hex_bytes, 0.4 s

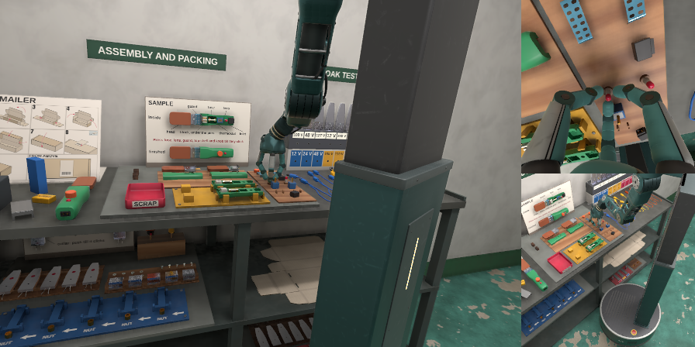R 59 314 1089, 0 100 0, 86 0 -52, 18, tips 0 -17 153, 15 9 152, -15 9 153. Base. Camera 357, 2 27 96, 100 -8 0

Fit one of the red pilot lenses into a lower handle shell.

801800804800800800F298008458067CF7D98008417DE800800800800
